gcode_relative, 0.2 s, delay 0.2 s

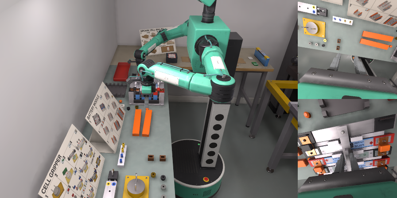R 484 -215 148, -5 0 -100, 0 -100 0, 18. L 411 457 356, 0 0 -100, 1 -100 0, 41. Base. Camera 373 1484 1056, 2 -84 -55, -100 -3 1

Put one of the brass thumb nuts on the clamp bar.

T1 G91 G1 X3.0 Y28.7 Z14.3 A0.7 B-0.4 C12.3 S23.6
T2 G91 G1 X-0.1 Y-0.4 Z0.2
